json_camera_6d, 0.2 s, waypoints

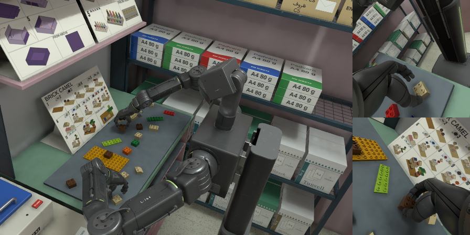R -279 46 1605, -14 82 56, -99 -13 -6, 25, tips 13 22 104, 20 60 105, 5 60 105, -8 34 51, -18 33 46. L -235 304 1226, -14 82 56, -72 30 -62, 43, tips 13 -11 104, 20 -67 106, 5 -67 105, -8 -33 55, -18 -33 50. Base. Camera 1024, 14 -82 -56
{"right": {"position": [-0.279, 0.046, 1.605], "rotation": [-0.025, 0.558, -0.830, -0.990, -0.130, -0.058], "gripper": 0.025, "thumb": [0.013, 0.022, 0.104], "index": [0.020, 0.060, 0.105], "middle": [0.005, 0.060, 0.105], "ring": [-0.008, 0.034, 0.051], "little": [-0.018, 0.033, 0.046]}, "left": {"position": [-0.235, 0.304, 1.226], "rotation": [0.675, 0.490, -0.551, -0.724, 0.298, -0.622], "gripper": 0.043, "thumb": [0.013, -0.011, 0.104], "index": [0.020, -0.067, 0.106], "middle": [0.005, -0.067, 0.105], "ring": [-0.008, -0.033, 0.055], "little": [-0.018, -0.033, 0.050]}, "base": [0.000, 0.000, 0.000]}

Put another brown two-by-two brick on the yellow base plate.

{"right": {"position": [-0.272, 0.071, 1.548], "rotation": [-0.124, 0.541, -0.832, -0.982, -0.185, 0.026], "gripper": 0.011, "thumb": [0.015, 0.045, 0.096], "index": [0.019, 0.048, 0.102], "middle": [0.005, 0.048, 0.101], "ring": [-0.008, 0.034, 0.049], "little": [-0.018, 0.034, 0.044]}, "left": {"position": [-0.235, 0.304, 1.226], "rotation": [0.675, 0.491, -0.551, -0.724, 0.298, -0.622], "gripper": 0.043, "thumb": [0.013, -0.012, 0.105], "index": [0.020, -0.067, 0.106], "middle": [0.005, -0.068, 0.105], "ring": [-0.008, -0.033, 0.055], "little": [-0.018, -0.033, 0.050]}, "base": [0.000, 0.000, 0.000]}
